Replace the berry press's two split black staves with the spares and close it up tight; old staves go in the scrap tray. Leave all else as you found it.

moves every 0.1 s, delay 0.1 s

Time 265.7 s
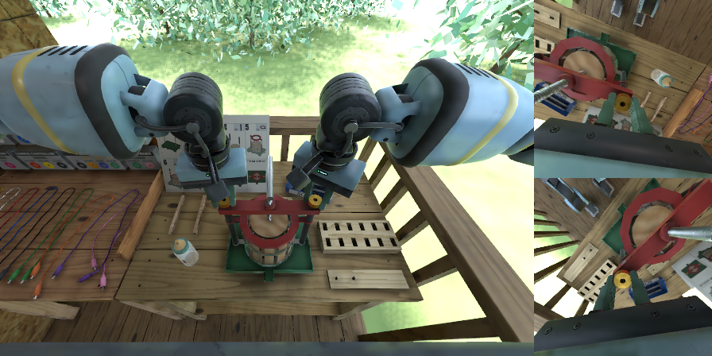C548 R527584310501600501422500563026e601532291 L477584308501600501400501499026e402520288 E500548

R501500498499556500500e502494499 L499500500501555501500e500504501
R501500498499556500500 L499500501502556501500
R501500498499556500500 L499500501502556501500
R500500498499555500500e502496499 L500500501502555501500
R500500498499556501500 L500500501502556501500e501503501
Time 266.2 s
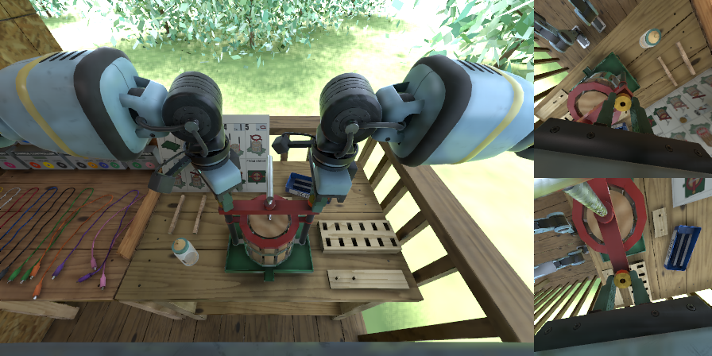C548 R527584309501600501514499599026e601530290 L477584308501600500447500585026e402524289 E500548

R500500498499556501500 L500500501502556500500
R500500498499556501500 L500500501502556500500
R499500498499556501500e500495499 L500500501502556500500e500503500
R499500499499555501500 L500500501502555500500
R499500499499555501500 L501500501502555500500
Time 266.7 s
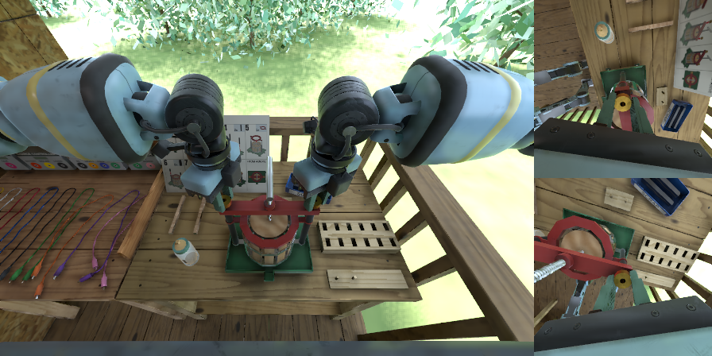C548 R526585309501600501592498539026e600528290 L477585309500600500545500589026e402528289 E500548

R499500499499556501500e499495499 L501500500502556500500
R499500499499556501500 L501500500502557500500e498503500
R499500500500555501500 L501500500502555500500
R499500500500555501500 L501500500502555500500
R499500500500556501500e501493498 L501500500501556500500
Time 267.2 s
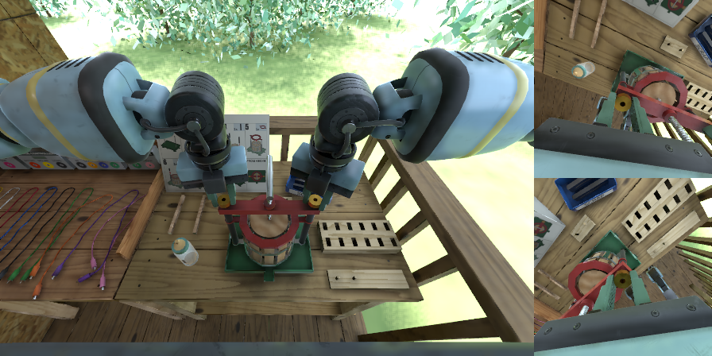C548 R526584309501600500581499442026e600524290 L477584309500600501600500508026e402529290 E500548

R500500500500556500500 L501500500501556500500e499503500
R500500500500552500500 L501500499501553500500
R500500500500533500500 L500500499501533500500
L500500500501512499500
hold
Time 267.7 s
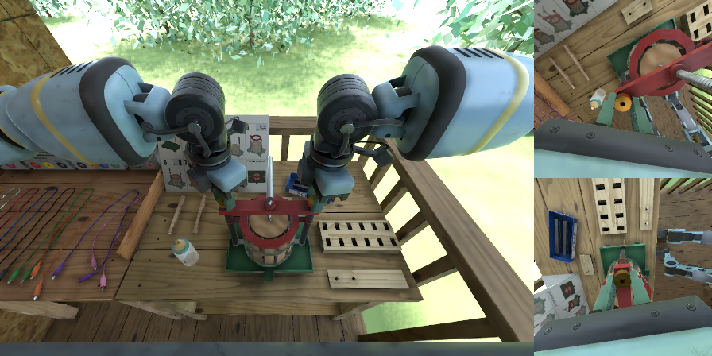C548 R526584309501600500514500401026e599521289 L477584309500600501574501433026e402531290 E500548

R500500500500500500500
R500500500500499500513 L500500500501499500513
R500500500500496500500 L500500500501496500500
R501499500500490500500 L500500500500490499500
R501499500500472501500 L500500500500471499500e499495499
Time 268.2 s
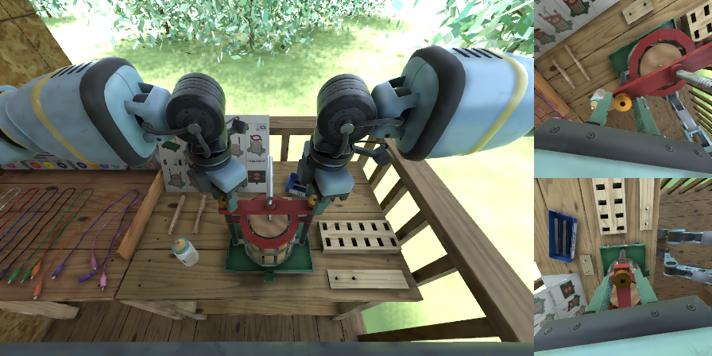C548 R526584309501600500518500402039e599521289 L477584309500600502577501436039e402531290 E500548

R500500499500453501500 L499500500500452499500
R500500499500443500500 L500499501500443499500
R501500499501441500500e502504500 L499500501500442499500
R501500500501441500500 L499500500500442500500
R501500500500442500500 L500500500500441500500e500492500
